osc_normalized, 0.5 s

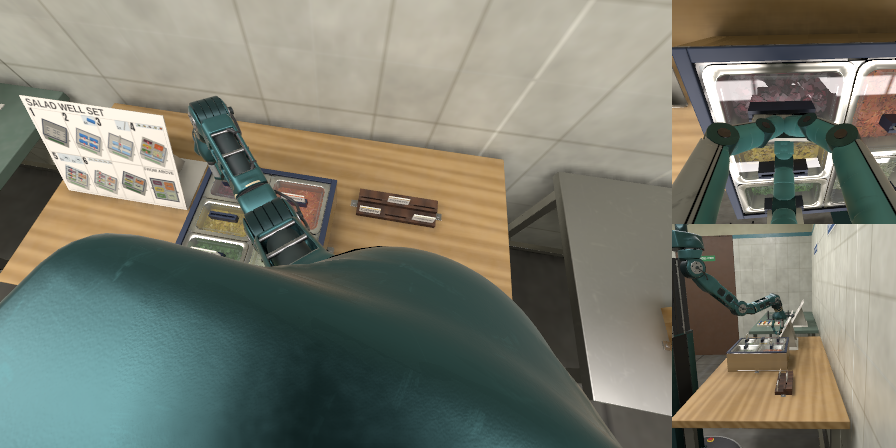R 335 500 179, -4 -8 -100, -21 -97 9, 2, tips 0 -8 151, 6 4 151, -11 6 152. Base. Camera 82 29 846, 35 20 -91, 49 -87 0

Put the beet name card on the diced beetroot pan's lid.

[0.003, -0.015, -0.060, 0.117, 0.044, 0.000, 1.00, 0.000, 0.000, 0.000, 0.000, 0.000, 0.000, 0.000, 0.000, 0.000, 0.000, 0.000, 0.000]
